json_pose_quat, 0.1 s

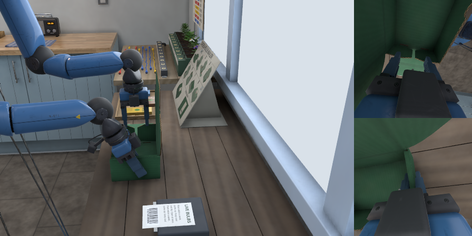R 502 -114 891, 45 2 -89, 2 -100 -1, 16. L 488 115 944, 2 1 -100, -100 -3 -2, 64. Base. Camera 536 -981 1447, 8 91 -41, 100 -9 -1
{"right": {"position": [0.502, -0.114, 0.891], "rotation": [0.009, -0.972, -0.009, -0.234], "gripper": 0.016}, "left": {"position": [0.488, 0.115, 0.944], "rotation": [0.008, -0.717, 0.697, -0.004], "gripper": 0.064}, "base": [0.000, 0.000, 0.000]}

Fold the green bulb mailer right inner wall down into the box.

{"right": {"position": [0.504, -0.116, 0.889], "rotation": [0.006, -0.972, -0.013, -0.233], "gripper": 0.000}, "left": {"position": [0.487, 0.116, 0.934], "rotation": [0.001, -0.717, 0.697, 0.001], "gripper": 0.066}, "base": [0.000, 0.000, 0.001]}
